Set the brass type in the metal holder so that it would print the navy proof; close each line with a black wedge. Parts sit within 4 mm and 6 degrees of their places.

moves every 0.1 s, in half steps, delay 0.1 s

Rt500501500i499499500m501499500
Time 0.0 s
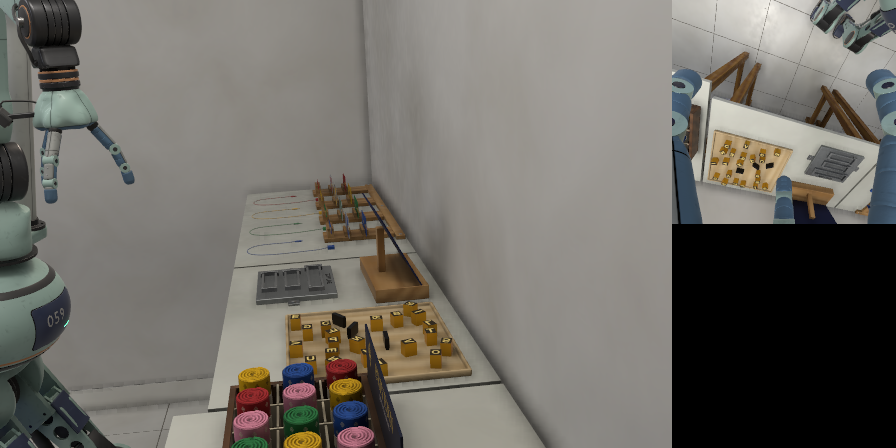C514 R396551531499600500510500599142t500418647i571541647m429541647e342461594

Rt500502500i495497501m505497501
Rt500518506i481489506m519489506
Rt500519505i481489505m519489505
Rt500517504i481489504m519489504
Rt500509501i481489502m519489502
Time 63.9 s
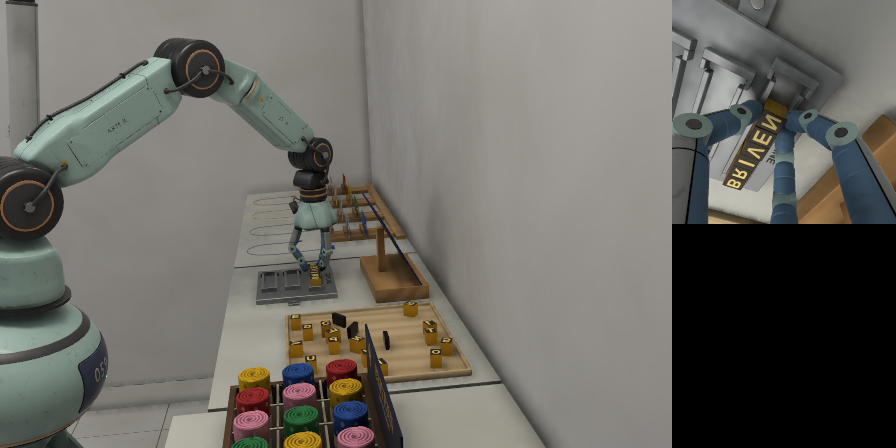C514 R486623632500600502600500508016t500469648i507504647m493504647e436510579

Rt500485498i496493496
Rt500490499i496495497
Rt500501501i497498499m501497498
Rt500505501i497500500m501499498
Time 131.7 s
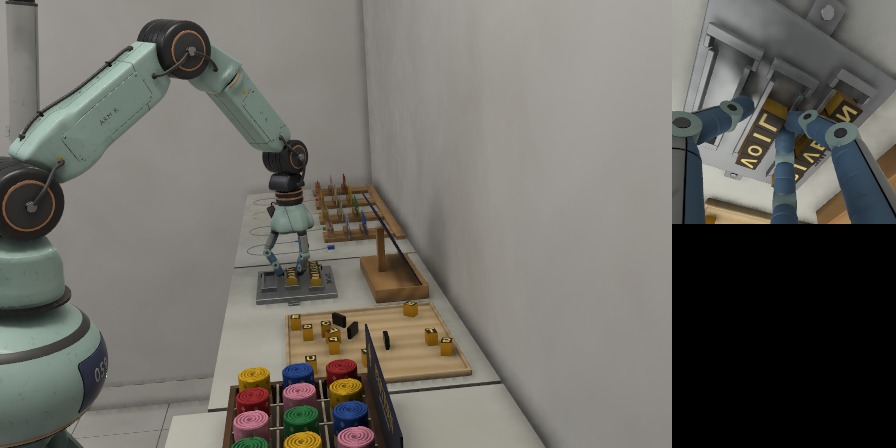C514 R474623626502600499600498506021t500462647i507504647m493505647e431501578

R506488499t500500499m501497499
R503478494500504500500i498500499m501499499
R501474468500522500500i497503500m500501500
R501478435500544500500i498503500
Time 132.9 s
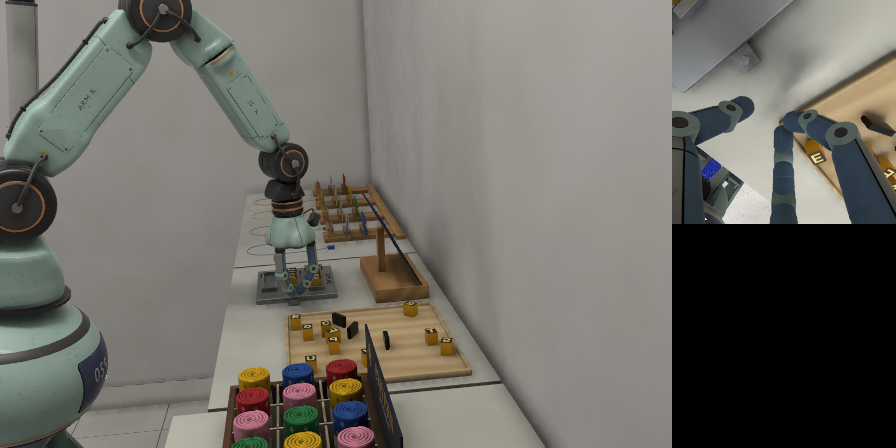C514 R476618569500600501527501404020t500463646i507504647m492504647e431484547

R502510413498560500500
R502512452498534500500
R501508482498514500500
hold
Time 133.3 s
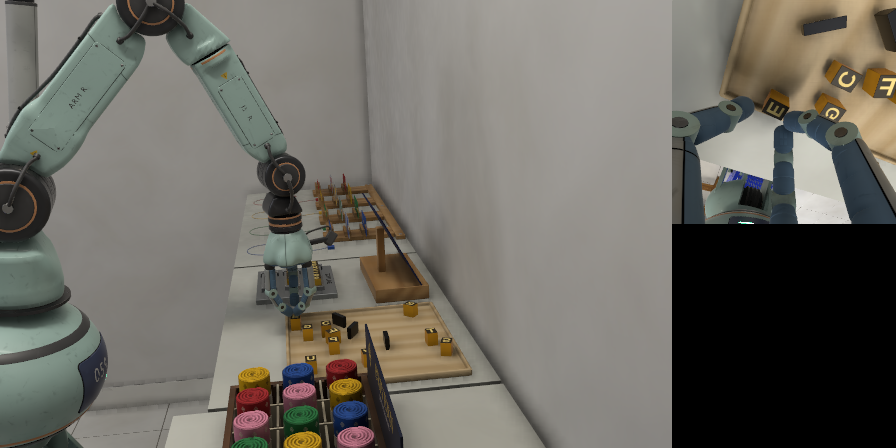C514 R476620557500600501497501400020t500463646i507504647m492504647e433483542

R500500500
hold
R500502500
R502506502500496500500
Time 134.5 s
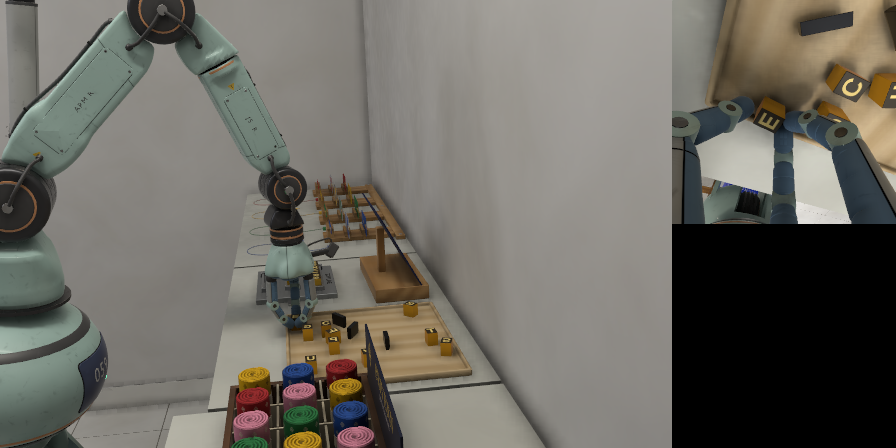C514 R477625557500600500500500400020t500463646i507504647m492504647e436486543

Rt500511500
hold
hold
Rt500509499
Rt500512498i499498500m501499499
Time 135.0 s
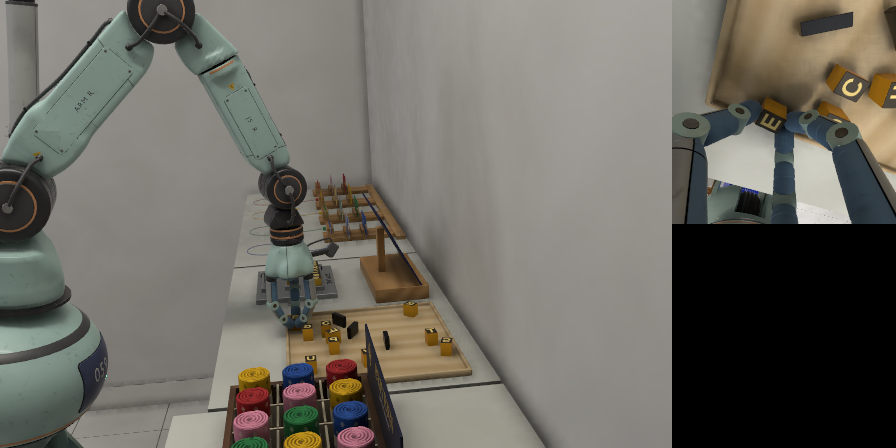C514 R477625557500600500500500400016t500470647i507505647m492505647e436486543

Rt500514497i499497499m502497498
Rt500515496i499495499m503495497
Rt500514495i498492498m503492497
Rt500514494i498489497m503489496
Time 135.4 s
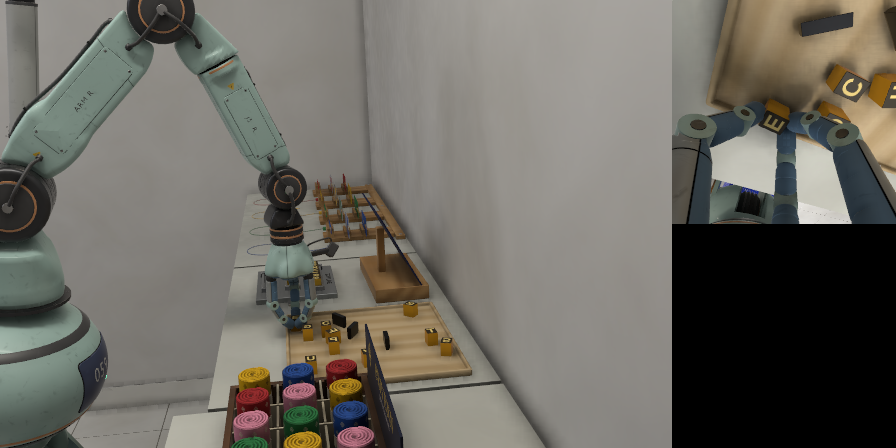C514 R477625557500600500500500400015t500474648i507507648m493507647e436486543

hold
hold
R500488500
R500474502500498500500
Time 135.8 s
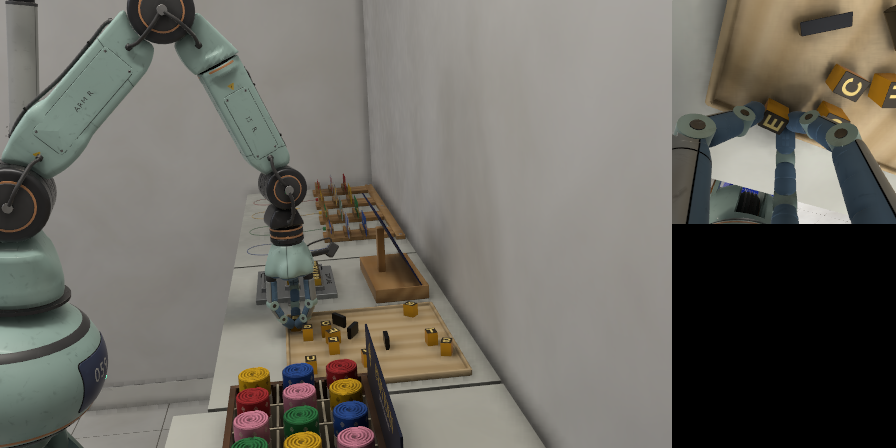C514 R477625557500600500500500400015t500473648i507506647m493506647e435486543

R500458512500490500500
R499452530500480500500
R497466568500458500500
R495486605500436500500
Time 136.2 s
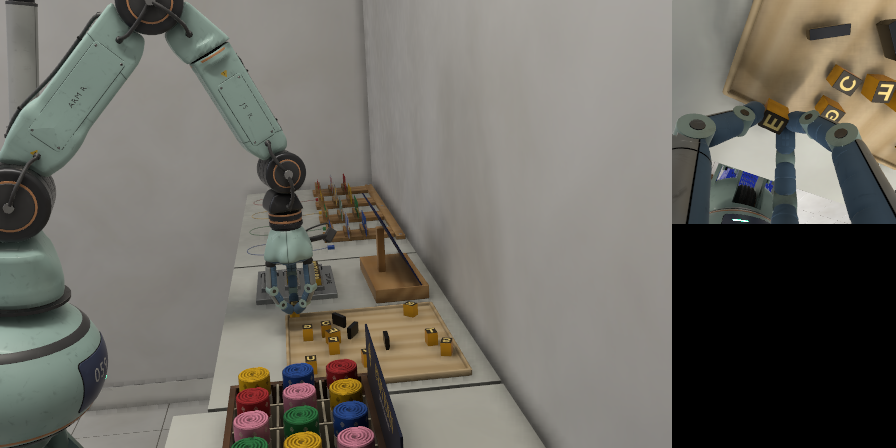C514 R476616561500600500512500401015t500473648i507506647m493506647e430481545

R494498623500424500500
R494500631500416500500
R495500629500416500500
R493500629502418500500
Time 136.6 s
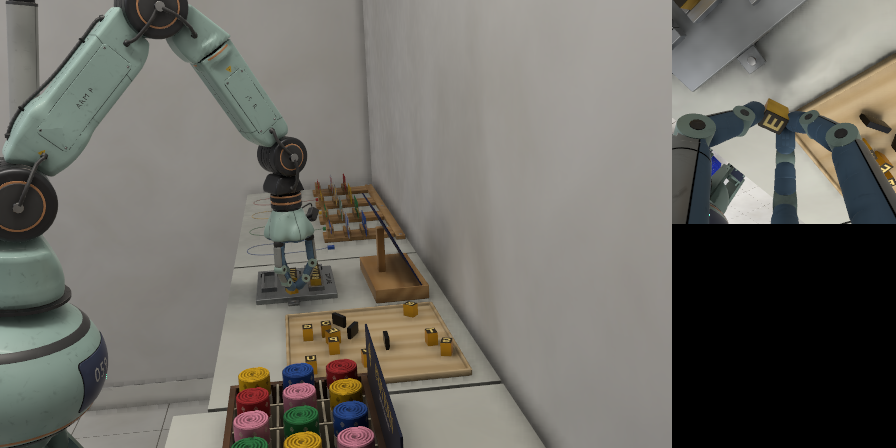C514 R475615588500600499564499423015t500473648i507506647m493506647e430486558

R492500632502418500500
R495500629502418500500
R495500627502420500500
R493500612502428500500
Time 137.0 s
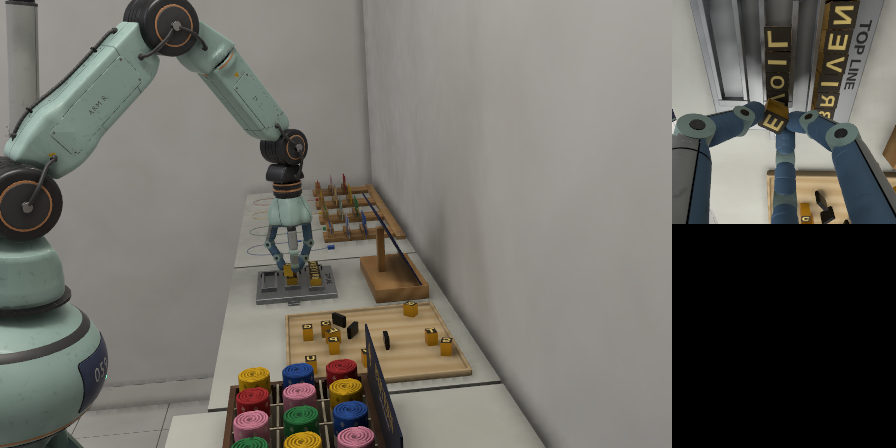C514 R474615616500600500597500475015t500473648i507506647m493506647e429494572

R495502578502450500500
R499502544504472501500
R501502516502488500500
hold
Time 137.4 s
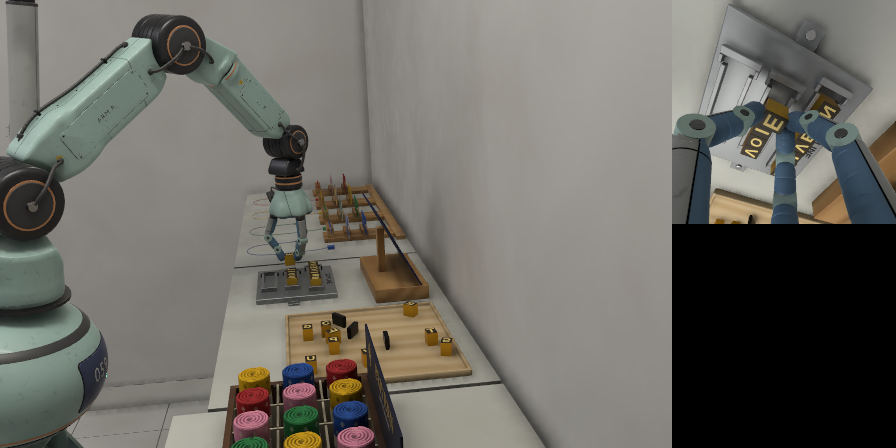C514 R473616631499600501600501508015t500473648i507506647m493506647e429499578

hold
R500498498502502498500
hold
R500500500500500500500
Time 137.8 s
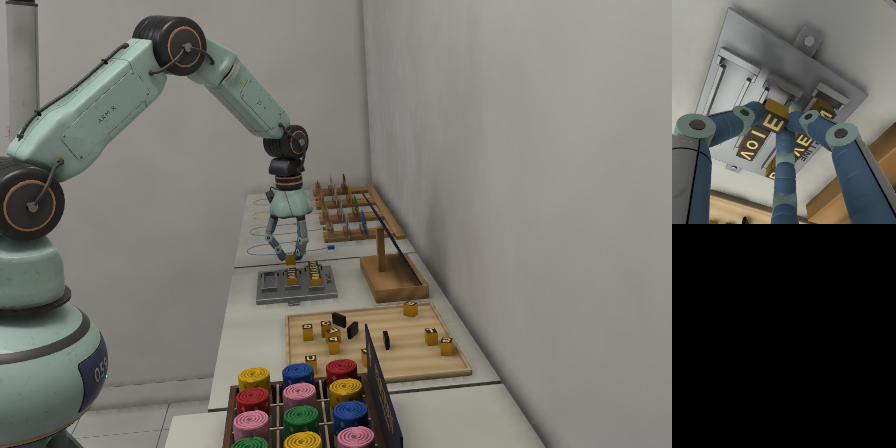C514 R473616631500600501600500508015t500473648i507506647m493506647e429499578

hold
R498500500
hold
R500508498502500500500
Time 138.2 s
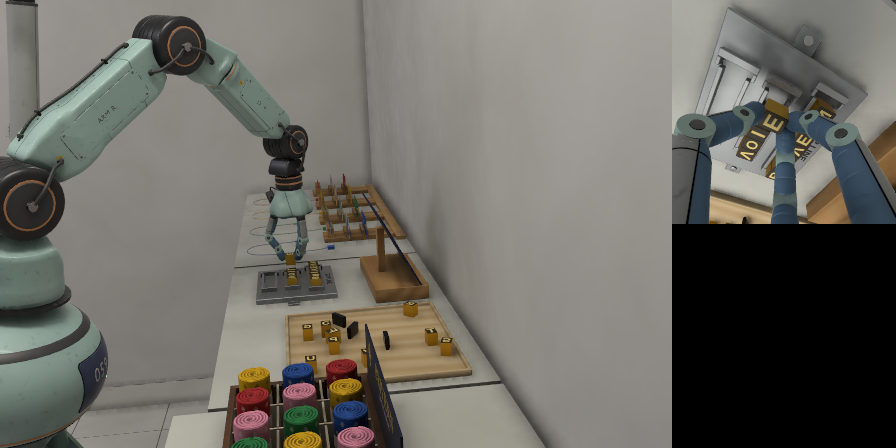C514 R473616631500600501600500508015t500473648i507506647m493506647e429499578

R502520498504500501500
R502524500
R500520500
R500518500
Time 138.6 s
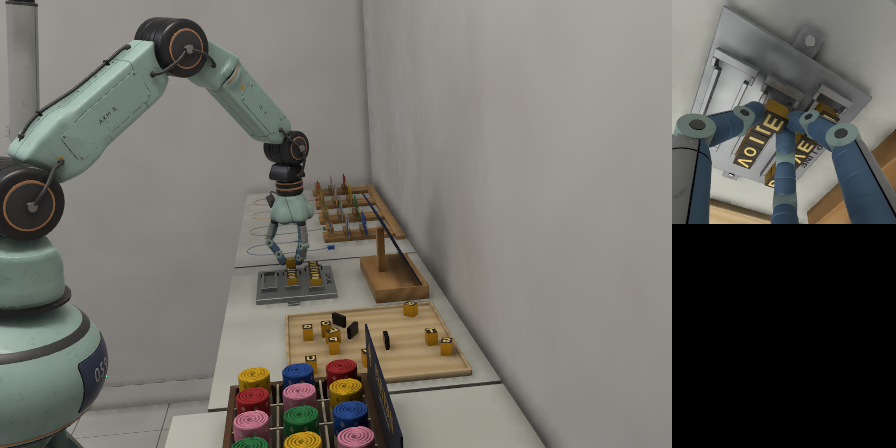C514 R473620631499600503600500508015t500473648i507506647m493506647e430501578

R500516500
R500512500
R500510498
R501506496
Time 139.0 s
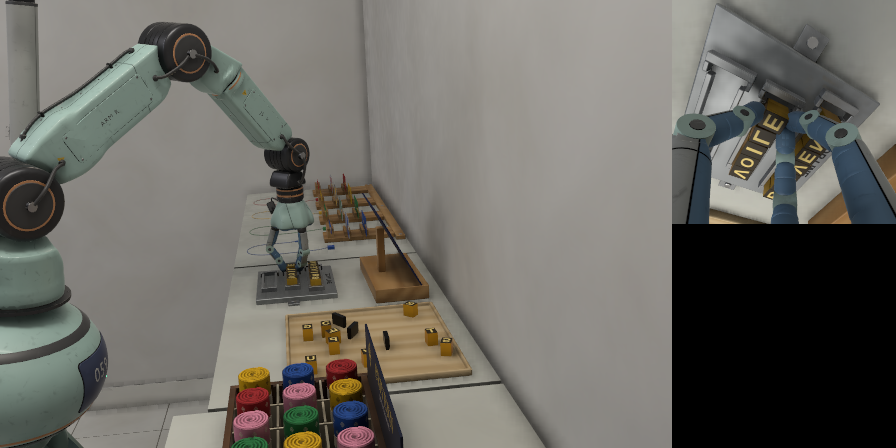C514 R473623631499600503600500508015t500473648i507506647m493506647e431503579

R501502494
Rt500501498i499497498m500497499
Ri499496497m501495499
Rt500503497i498495497m501494499
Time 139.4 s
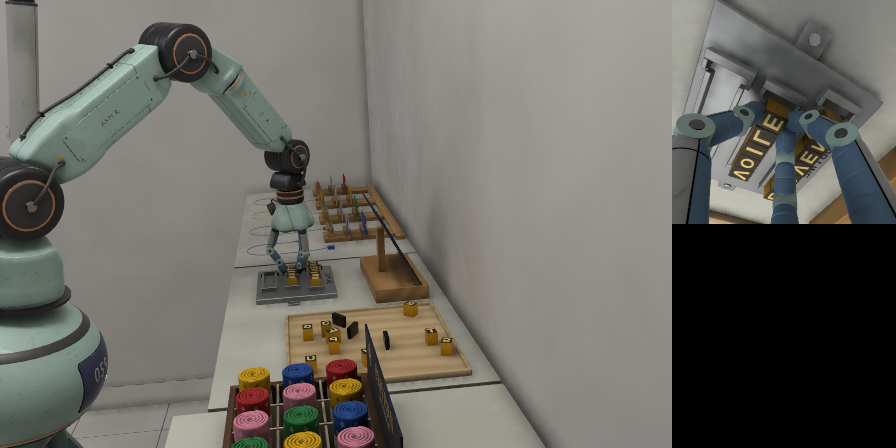C514 R473623630500600503600500508015t500471647i508505647m493506647e431502579

Rt500506497i498494497m500493499
Rt500495498i497493498m500492499
R498502500t500489498i496493498
Rt500484498i495493498m499492499
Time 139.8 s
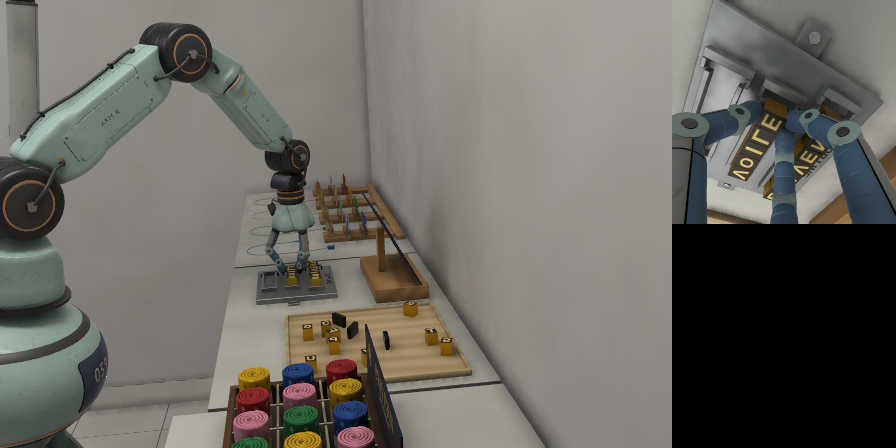C514 R474623630500600503600500508016t500468645i507503646m493503647e431502579

Rt500489501i495496499m499495499
Rt500500502i495498499m499497499
Rt500506502i496500499m500499499
Rt500507501i497501498m501500499
